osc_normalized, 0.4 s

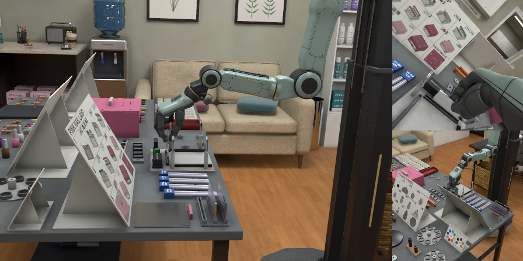R 617 5 96, 8 -11 -99, 100 2 8, 0, tips 19 46 148, 31 66 150, 8 65 150, -13 52 67. Base. Camera 677 1608 577, -10 -96 -27, -100 9 4

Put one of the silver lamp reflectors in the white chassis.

[-0.014, 0.032, -0.040, -0.035, -0.093, 0.034, 1.00, 0.000, 0.000, 0.000, 0.000, 0.000, 0.000, 0.000, 0.000, 0.000, 0.000, 0.000, 0.000, 0.000, 0.000, 0.000]
